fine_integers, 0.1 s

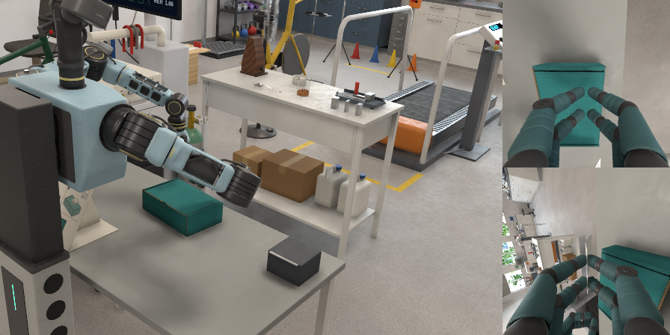R 456 -110 200, 77 -6 -63, -63 4 -77, 0, tips 18 -5 130, 19 6 130, -19 7 131, -19 -4 131. L 510 96 156, 0 0 -100, 100 -9 0, 3, tips 19 10 131, 19 -10 131, -19 -10 131, -19 9 131. Base. Camera -728 -1196 968, 72 56 -41, 64 -77 7
45610,-11018,19972,-16428,17646,-8358,0,1843,-467,13008,1857,645,13017,-1857,694,13057,-1857,-416,13114,51009,9596,15570,23153,21205,19,340,1853,979,13112,1857,-981,13114,-1857,-987,13113,-1857,923,13104,0,0,0

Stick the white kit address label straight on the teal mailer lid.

45616,-4051,20468,-16360,17707,-8336,0,1842,550,12539,1857,-1003,12147,-1857,-1053,12135,-1857,1471,12080,50993,9626,15571,23152,21203,13,362,1853,929,13151,1857,-997,13123,-1857,-958,13128,-1857,960,13118,-5,-1,1
